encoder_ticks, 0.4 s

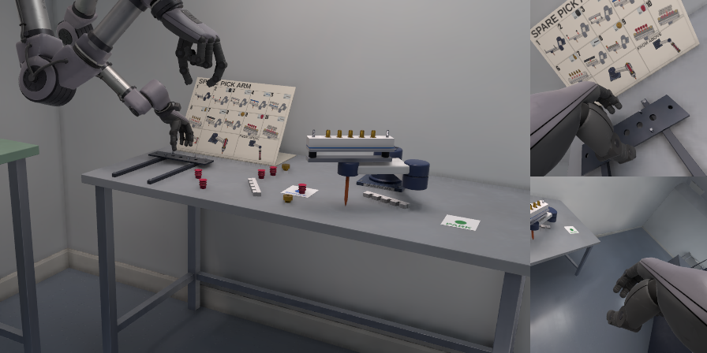R joints 13 16 128 15 -102 11, 480 -321 408, 1 0 -100, 100 -1 1, 32, tips 15 23 124, 23 71 125, 5 71 125, -11 40 66, -27 37 59. L joints -43 22 93 -30 -47 114, 153 489 64, 10 -3 -99, -26 -97 0, 70, tips 15 -5 124, 24 -89 125, 5 -90 125, -15 -90 122, -37 -89 109. Torso joints 634. Base. Camera 851 -1479 564, -19 94 -28, 98 21 3
2200,2235,3499,2222,885,2169,32,15,23,124,23,71,125,5,71,125,-11,40,66,-27,37,59,1558,2299,3101,1710,1517,3342,70,15,-5,124,24,-89,125,5,-90,125,-15,-90,122,-37,-89,109,634,0,0,2048

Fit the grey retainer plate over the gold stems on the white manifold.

2200,2236,3499,2223,884,2169,32,15,23,124,23,70,125,5,71,125,-12,40,65,-27,38,59,1571,2293,3079,1703,1527,3341,70,15,-5,124,25,-89,125,5,-89,125,-15,-90,122,-37,-90,109,634,0,0,2048
